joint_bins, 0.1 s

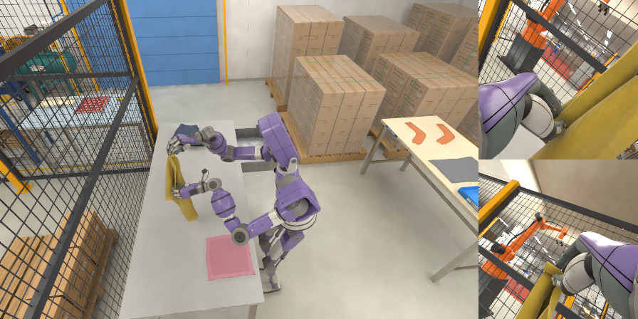R joints 80 20 -23 102 36 -60 17, 593 -57 1455, 75 40 -53, 47 25 85, 0, tips 17 46 121, 21 60 126, 4 60 126, -12 53 122. L joints 63 10 -45 103 -7 -79 123, 606 -30 1237, 70 -63 -34, -67 -74 -1, 10, tips 16 -37 121, 21 -60 123, 4 -64 124, -13 -62 122. Torso joints 527. Base. Camera 369 895 2262, -8 -73 -68, -99 11 1

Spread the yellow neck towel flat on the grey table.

128 128 128 128 128 128 128 0 128 128 128 128 128 128 128 128 128 128 128 128 127 128 128 128 127 128 128 16 128 130 129 128 128 128 128 128 128 128 129 128 128 128 128 128
